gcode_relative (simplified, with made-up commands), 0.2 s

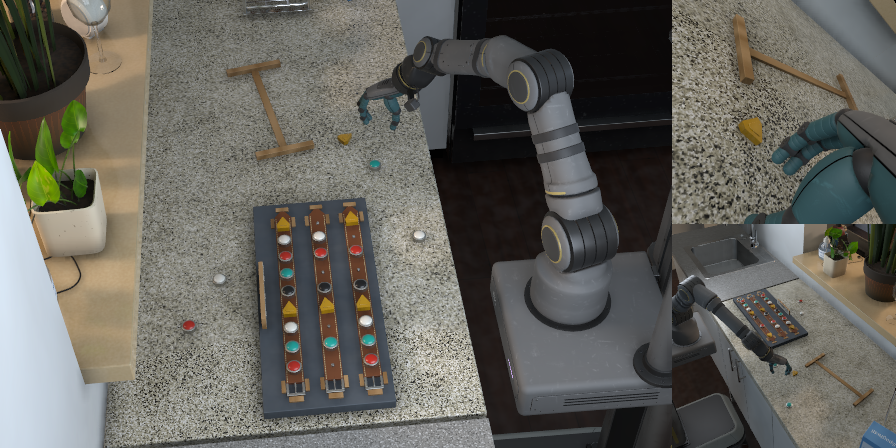R 342 -460 48, 0 0 -100, 85 -52 0, 43, tips 13 11 104, 20 67 106, 6 67 105. Base. Camera 512 1194 1481, -3 -69 -72, -100 7 -3

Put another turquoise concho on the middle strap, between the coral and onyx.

G91 G1 X-9.4 Y-42.3 Z-3.0 A-0.2 B-0.3 C-8.4 S43.4
